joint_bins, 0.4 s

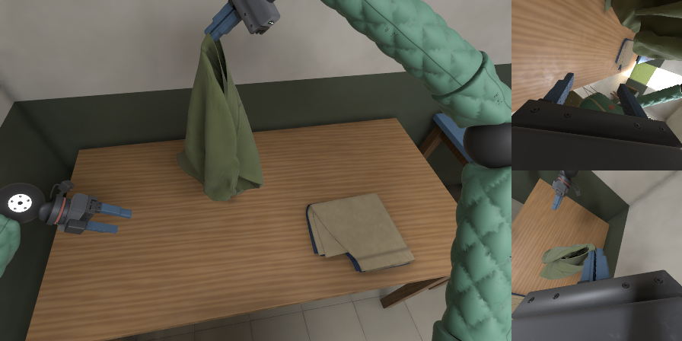R joints 129 19 -82 72 -50 73 -66, 736 142 655, 19 69 -70, 69 42 60, 2. L joints 135 85 -118 112 143 -80 29, 590 437 248, 0 -76 -65, 0 -65 76, 80. Torso joints 465. Base. Camera 205 163 913, 59 -13 -79, -17 -98 3

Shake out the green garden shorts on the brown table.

141 124 115 119 129 126 175 0 128 128 128 128 128 128 128 186 128 128 128 128
